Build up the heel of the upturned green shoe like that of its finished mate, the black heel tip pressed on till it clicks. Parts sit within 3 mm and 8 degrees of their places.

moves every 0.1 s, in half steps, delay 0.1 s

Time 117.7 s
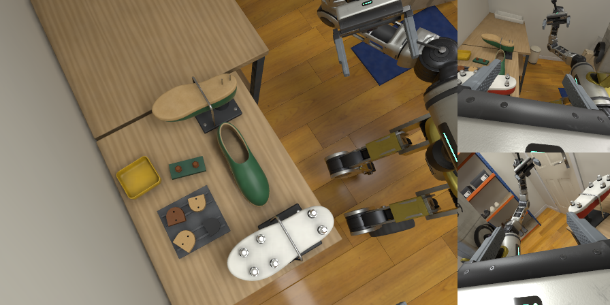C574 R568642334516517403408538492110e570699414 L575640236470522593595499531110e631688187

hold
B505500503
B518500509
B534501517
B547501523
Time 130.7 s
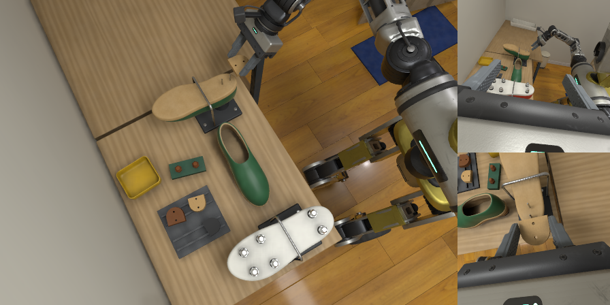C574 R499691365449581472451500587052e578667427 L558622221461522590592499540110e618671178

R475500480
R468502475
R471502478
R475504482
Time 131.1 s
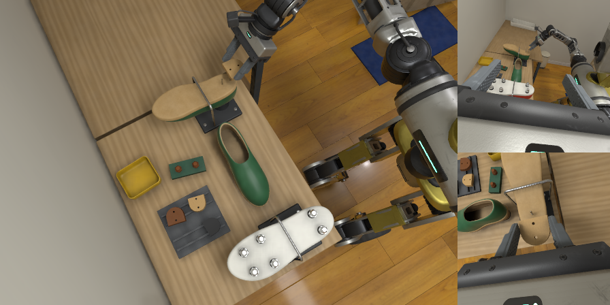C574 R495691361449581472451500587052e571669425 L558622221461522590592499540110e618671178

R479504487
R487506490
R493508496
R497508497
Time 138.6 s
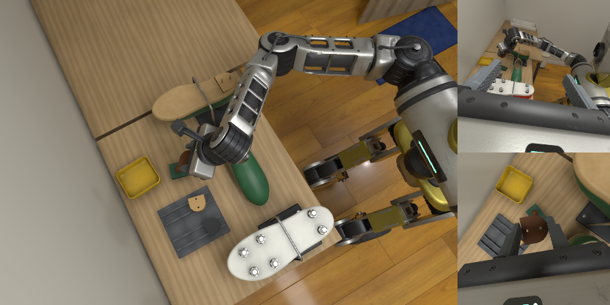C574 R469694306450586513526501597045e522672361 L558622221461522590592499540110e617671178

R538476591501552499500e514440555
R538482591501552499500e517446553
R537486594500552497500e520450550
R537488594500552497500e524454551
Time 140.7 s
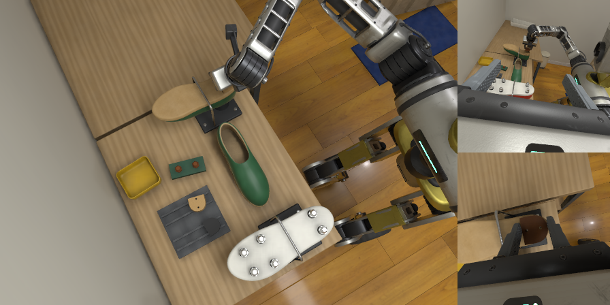C574 R492694361476586545588500548045e541649399 L558622221461522590592499540110e618671178

R500514500
R500516500
R500516500
R500516500
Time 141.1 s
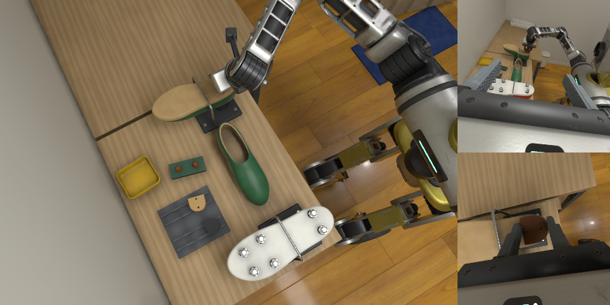C574 R492697361476586545588500548045e541650399 L558622221461522590592499540110e618671178

R500514500
hold
hold
R500502500501500499514
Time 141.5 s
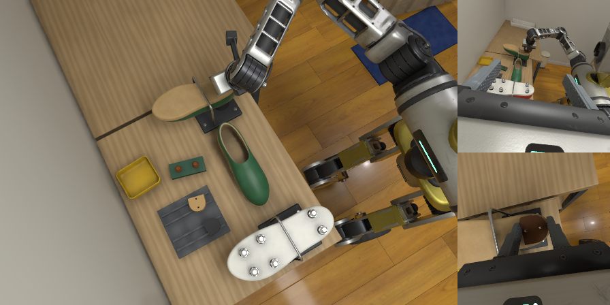C574 R492699361476586545588500548045e540651400 L558622221461522590592499540110e618671178

hold
R500500500500500500500
hold
hold
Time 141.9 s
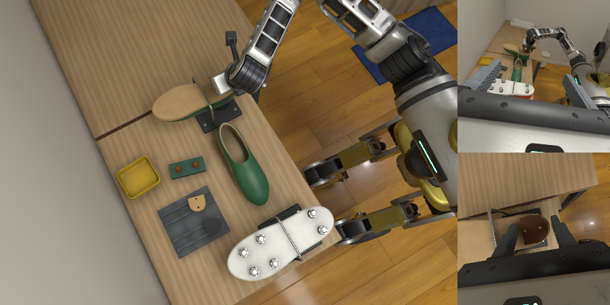C574 R492699361476586545588500548059e540651399 L558622221461522590592499540110e618671178

hold
R496480487
R492460472
R486456442500494500500e483460450
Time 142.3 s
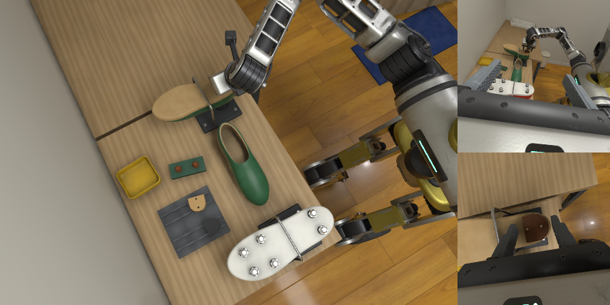C574 R491697359476586545588500548059e540651399 L558622221461522590592499540110e618671178

R479464417500486500500e479452432
R474478403500474500500e478462427
R474492400500462500500e477480436
R474504403499452499500e481494449
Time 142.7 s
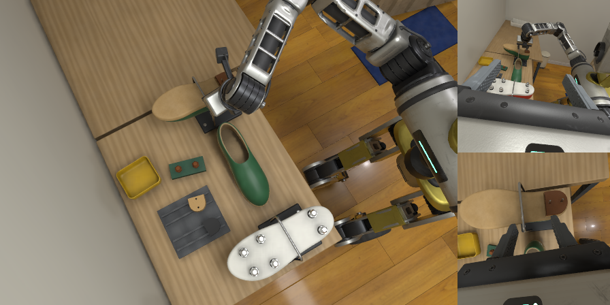C574 R487690342470586541580499560059e536642385 L558622221461522590592499540110e618671178

R475508407497446500500e485500459
R477514412497444500500
R477516412499444499500
R475522413499444499500
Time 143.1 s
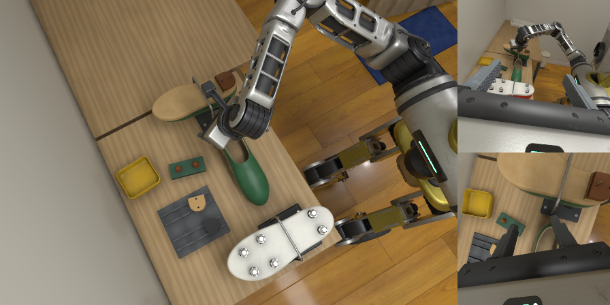C574 R481692322457587526551500586059e532642376 L558622221461522590592499540110e617671178

R475526413499444499500
R476528415499444499500
R478532416497444500500
R478540416497446500500
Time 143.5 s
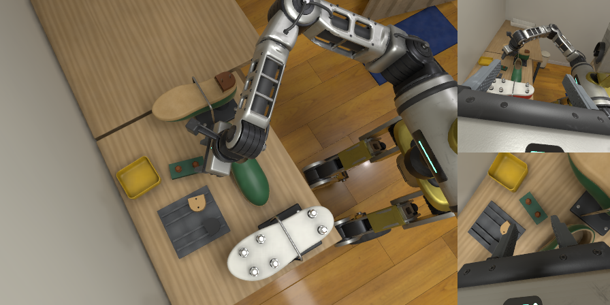C574 R476698303452587507512499599059e528645368 L558622221461522590592499540110e617671178

R476546417499448499500
R479552423500456500500
R482556432500468500500
R486556450500482500500
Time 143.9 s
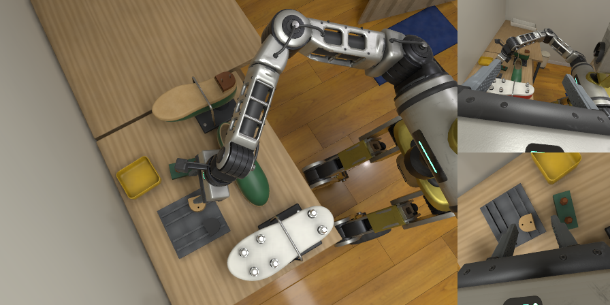C574 R472708286453588490477499597059e525652359 L558622221461522590592499540110e617671178

R492552469497492500500
R495540486499496501500
R497526494
R499512499500500500500
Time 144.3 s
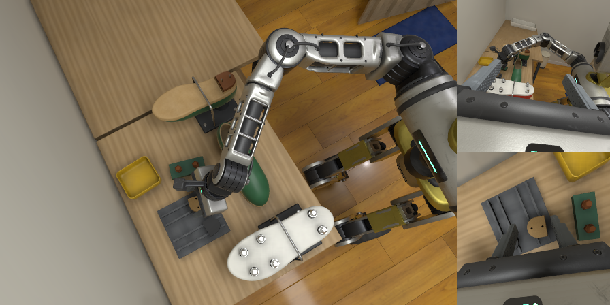C574 R470718280454588486471500596059e524659353 L558622221461522590592499540110e618671178

hold
hold
R501500501
hold
R500502500
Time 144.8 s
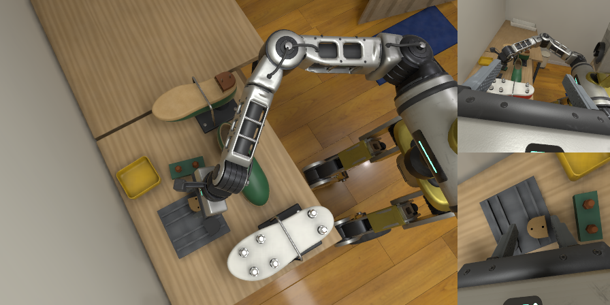C574 R470719279454588486471500596059e523660353 L558622221461522590592499540110e618671178

R500516500500502500500
R499532501
R500536503
R501530501
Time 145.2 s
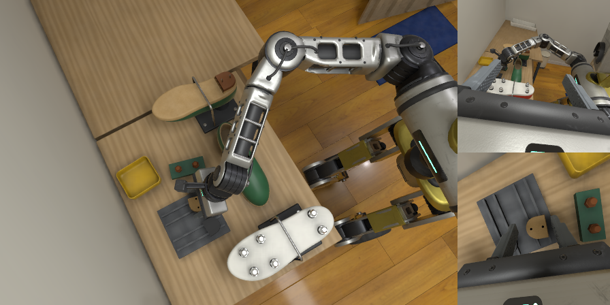C574 R470722280454588487472500596059e523661352 L558622221461522590592499540110e618671178

R500522500
R500516500
R500508500
hold
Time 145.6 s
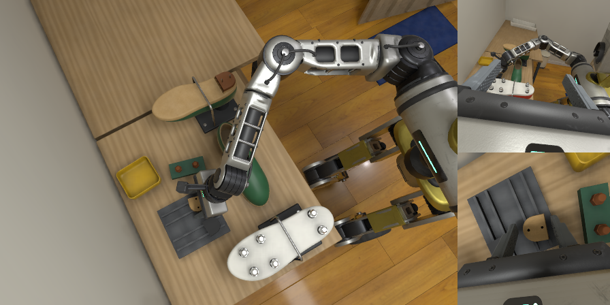C574 R470727280454588487472500596059e523664352 L558622221461522590592499540110e618671178

hold
R500500500500500500472
hold
hold
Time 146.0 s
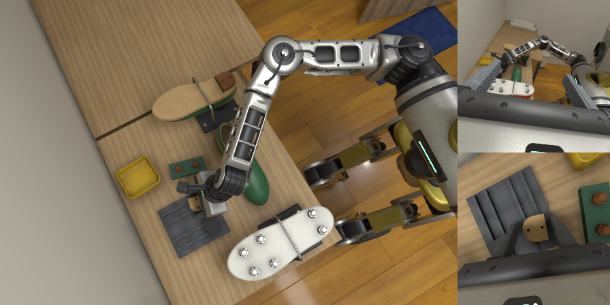C574 R470727280454588487472500596045e523664352 L558622221461522590592499540110e618671178

hold
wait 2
R501472504
R504444510
R508422526500492500500
